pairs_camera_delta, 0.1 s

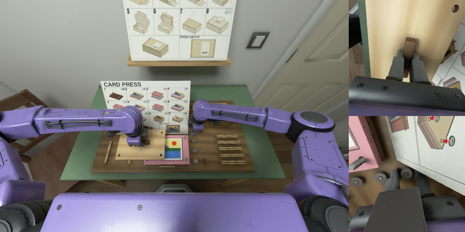R 108 83 748, -7 54 84, 0 -84 54, 34. L -156 123 616, -1 54 84, -1 -84 54, 18. Base. Head 0 57. Camera 703, 0 -54 -84

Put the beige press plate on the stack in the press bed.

R: position x=+0 y=+1 z=+0 rotation rx=+0.0 ry=+0.0 rz=+0.1 | L: position x=+73 y=+4 z=-3 rotation rx=+0.1 ry=+0.4 rz=-0.2 grip=-17 | base forward=+0 left=+0 turn_left=+0.0
